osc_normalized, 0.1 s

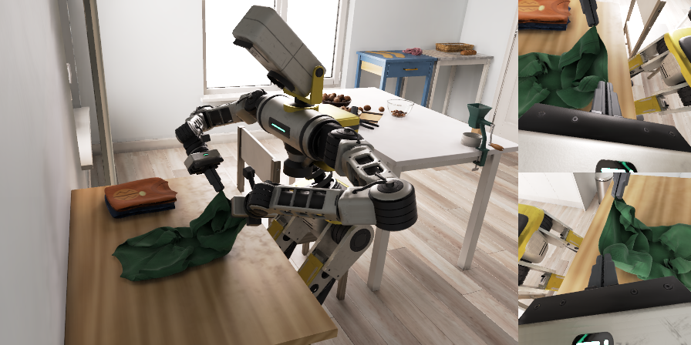R 269 -75 121, -20 76 -62, 94 32 9, 2. L 267 108 121, -17 -76 -62, -95 29 -9, 2. Base. Camera 743 1041 710, -44 -80 -41, -88 47 3

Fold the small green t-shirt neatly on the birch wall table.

[-0.053, -0.002, -0.045, 0.024, -0.062, 0.065, 0.96, -0.055, 0.000, -0.048, -0.025, -0.055, -0.068, 0.96, 0.000, 0.000, 0.000]
